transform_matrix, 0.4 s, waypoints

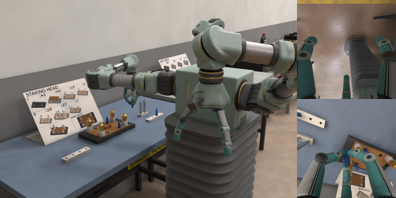R -105 -579 153, -1 -1 -100, 99 -13 -1, 8, tips 0 -12 145, 10 6 146, -11 7 145. L 486 229 366, 0 0 -100, 51 -86 0, 142, tips 0 82 147, 71 -41 147, -71 -41 147. Base. Camera 1139 570 698, -74 -61 -30, -63 77 -2
right matrix: 0.131 0.991 -0.007 -0.105 0.991 -0.131 -0.006 -0.579 -0.007 -0.006 -1.000 0.153; gripper: 0.008; thumb: 0.000 -0.012 0.145; index: 0.010 0.006 0.146; middle: -0.011 0.007 0.145
left matrix: 0.857 0.515 0.000 0.486 0.515 -0.857 0.002 0.229 0.001 -0.002 -1.000 0.366; gripper: 0.142; thumb: 0.000 0.082 0.147; index: 0.071 -0.041 0.147; middle: -0.071 -0.041 0.147
base: 0.000 0.000 0.000

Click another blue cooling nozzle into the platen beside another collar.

right matrix: 0.088 0.996 0.005 0.056 0.996 -0.088 -0.005 -0.589 -0.005 0.006 -1.000 0.127; gripper: 0.005; thumb: 0.000 0.005 0.136; index: -0.013 -0.007 0.129; middle: 0.009 -0.005 0.130
left matrix: 0.858 0.514 0.001 0.486 0.514 -0.858 0.000 0.229 0.000 0.000 -1.000 0.366
